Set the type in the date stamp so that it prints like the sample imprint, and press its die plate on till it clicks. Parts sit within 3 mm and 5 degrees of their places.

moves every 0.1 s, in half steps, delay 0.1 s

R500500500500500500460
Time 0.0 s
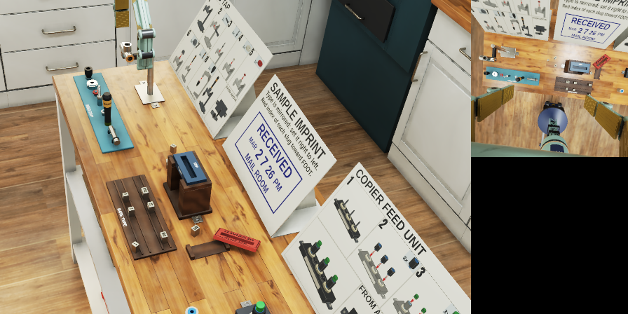C540 R461694569500600500540500408176e370570504

R502506502500502500460
R509518502500504500460
R520540506500508500460
R528564508500512500460
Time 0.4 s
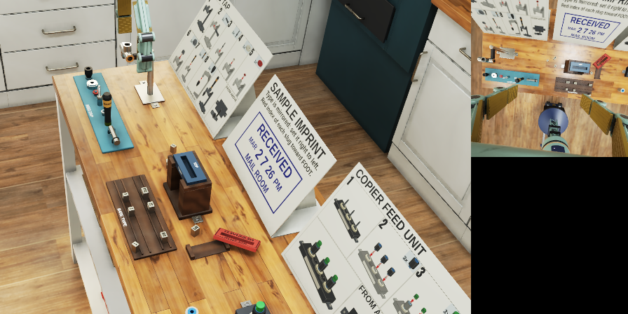C540 R462697569500600500538500407155e371571505

R538582512500516500460
R541590511500518500460
R546596512502520498460
R546598512502520498460
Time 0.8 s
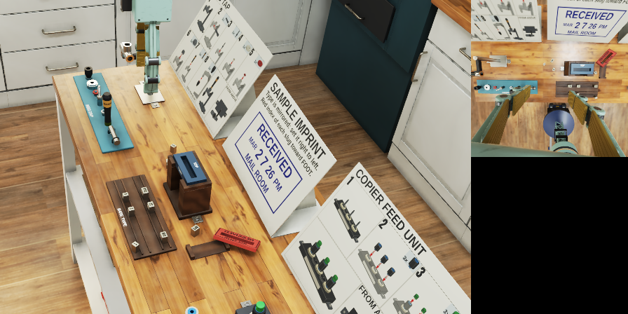C540 R470714571499600499526499404097e381578511

R544596513502520498460
R544596513501520496460
R544596513501520496467
R544596513503520495500
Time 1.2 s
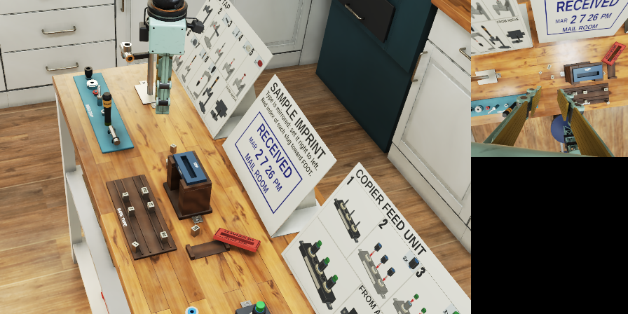C540 R479735574498600499511499401039e394590517

R544598513503520497500
R543596511502520498500
R544592513501520496500
R539584510501518496500
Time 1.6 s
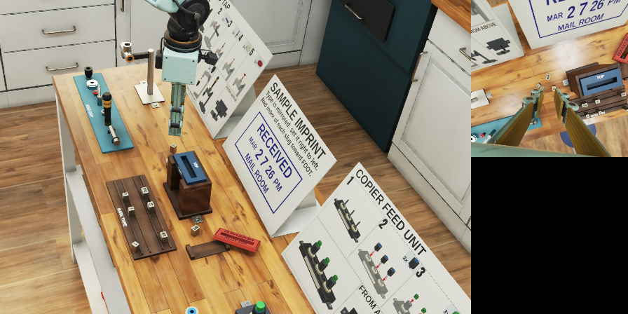C540 R489756577498600499496499400028e407604524

R530564507503514495500
R522546505503510495500
R513526505
R509514504501502496500
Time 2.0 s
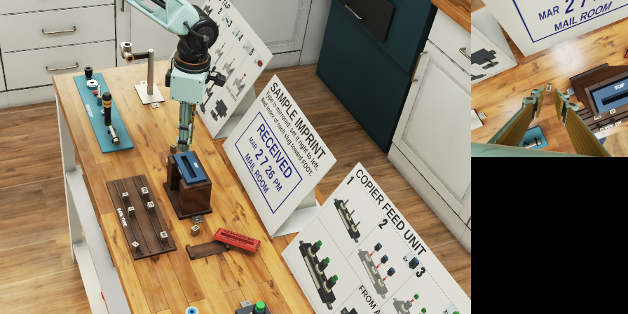C540 R494769578499600499487499401028e415614527

R504508501502502498500
hold
hold
hold
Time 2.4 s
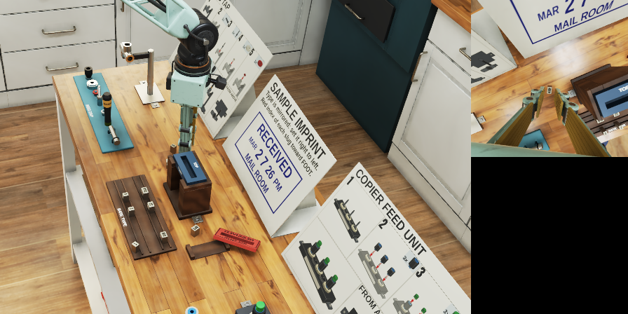C540 R495770578500600500486500401028e416615528

hold
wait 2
R500512500
R500524500
R502532500
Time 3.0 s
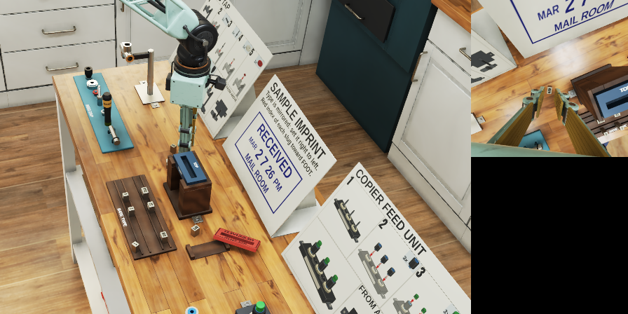C540 R495772578500600500486500401028e416616528

R502530500
R502522500
R500514500
hold
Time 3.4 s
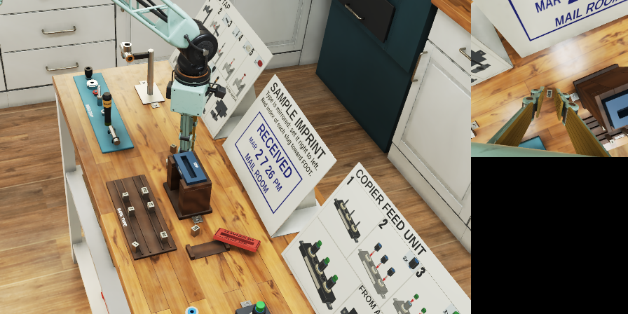C540 R496777578500600500486500401028e418619529

hold
hold
R500502500500500500481
hold
hold
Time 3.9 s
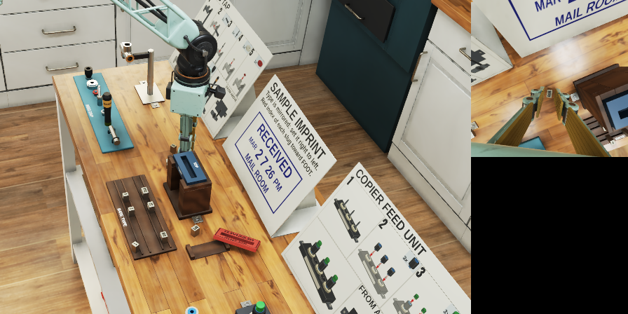C540 R496778578500600500486500401028e418619529

hold
hold
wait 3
R500486500
R500466500
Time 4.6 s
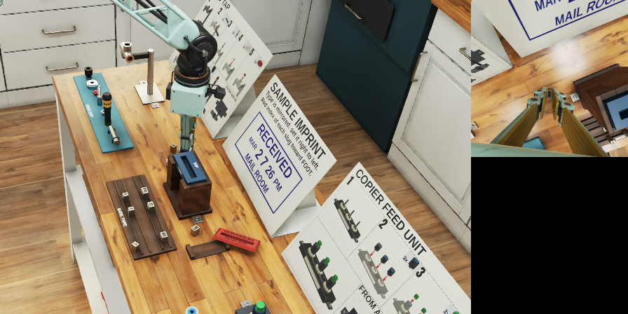C540 R496778578500600500486500401013e418619529

R499436496500504500500
R501416487500510500500
R503402469498520502500
R507402451498530502500
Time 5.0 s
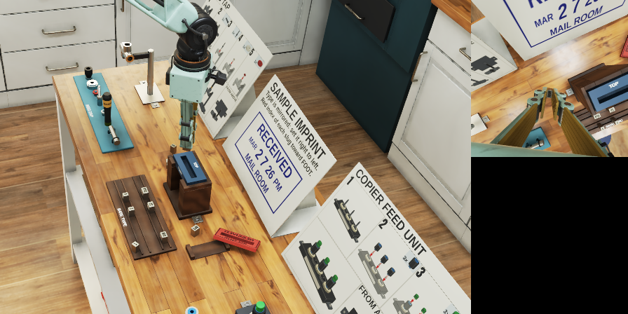C540 R496763577501600501481501402013e414612526

R511416432498544502500
R511430413498556502500
R512450401498566502500
R515466394498570502500
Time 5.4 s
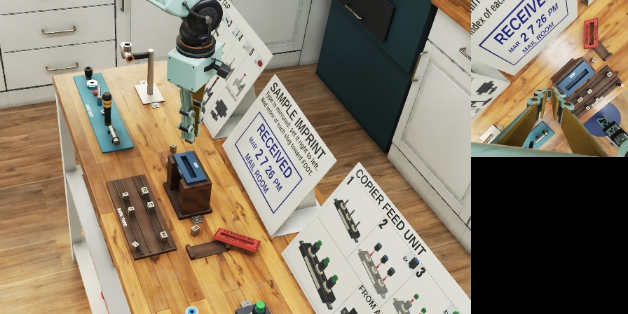C540 R498746561501600501448501415013e409601515

R515484396498570502500
R515498404498564502500
R510508426497548503500
R507512451496532501500
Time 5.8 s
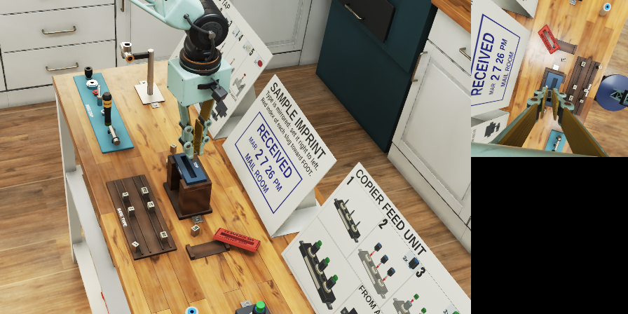C540 R501743540500600502413501450013e409595502

R502512475496516499500
R500512490498506498500
hold
hold
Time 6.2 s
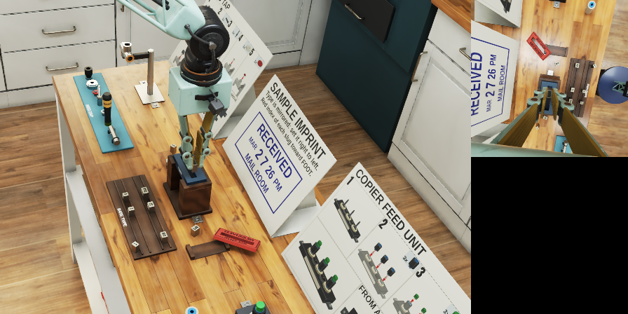C540 R501745535500600501408500460013e410595499

hold
hold
hold
R500510498
R502520498
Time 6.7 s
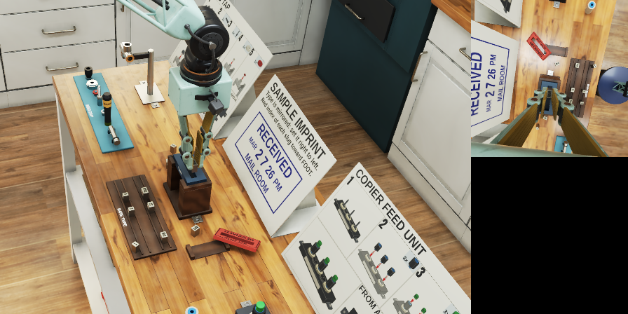C540 R501746535500600500409500460013e410595499

R502528498
R500526500
R500522500
R502514498
